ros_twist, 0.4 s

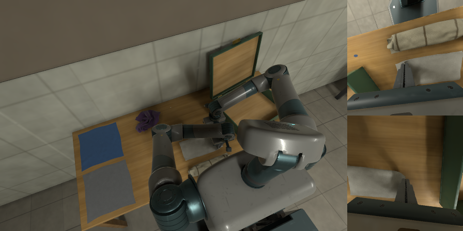R 460 -181 54, -8 -2 -100, -9 -100 3, 3. L 356 -171 55, 8 -4 -100, 9 100 -3, 2. Base. Camera 5 231 1168, 51 -17 -84, -37 -93 -4

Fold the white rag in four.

right_twist: {linear: {x: 0.002, y: 0.003, z: 0.000}, angular: {x: 0.00, y: 0.00, z: 0.00}}
right_gripper: {position: 0.003}
left_twist: {linear: {x: 0.000, y: -0.001, z: 0.002}, angular: {x: 0.00, y: 0.00, z: 0.00}}
left_gripper: {position: 0.003}
cmd_vel: {linear: {x: 0.000, y: 0.000}, angular: {z: 0.000}}
